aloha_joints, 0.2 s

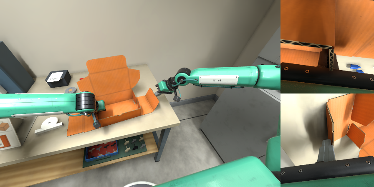R joints 101 61 -115 113 -84 37 -140, 584 -219 51, 31 52 -80, -20 86 47, 0. L joints 95 36 -111 118 -127 72 -85, 577 123 18, 51 2 -86, -4 100 0, 2. Torso joints 482. Base. Camera 132 -21 528, 71 -17 -69, -23 -97 0
[1.656, 0.620, -1.938, 2.063, -2.224, 1.256, -1.475, 0.02, 1.763, 1.056, -2.012, 1.970, -1.460, 0.645, -2.444, 0.00, 0.482, 0.000, 0.000, 0.000]

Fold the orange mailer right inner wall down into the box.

[1.642, 0.610, -1.952, 2.065, -2.269, 1.261, -1.451, 0.00, 1.739, 1.024, -2.027, 1.969, -1.483, 0.597, -2.418, 0.00, 0.483, 0.000, 0.000, 0.001]
